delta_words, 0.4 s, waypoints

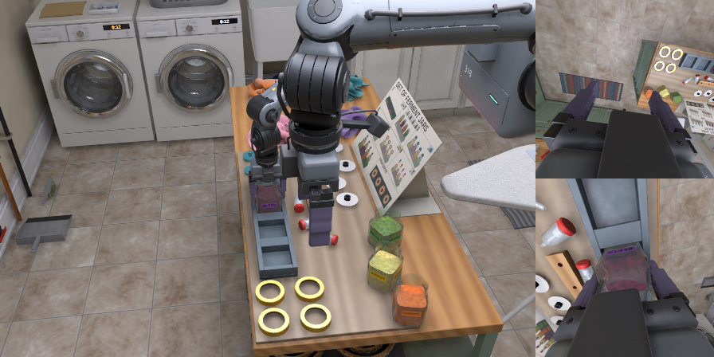R -28 1031 1320, 0 100 0, -100 0 -10, 80. L 51 515 612, 0 100 0, -10 0 100, 94. Base. Camera 1121, -2 59 81, 100 3 0

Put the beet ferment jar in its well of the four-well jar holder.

R left 1 away 1 open 14 L right 0 B500500500
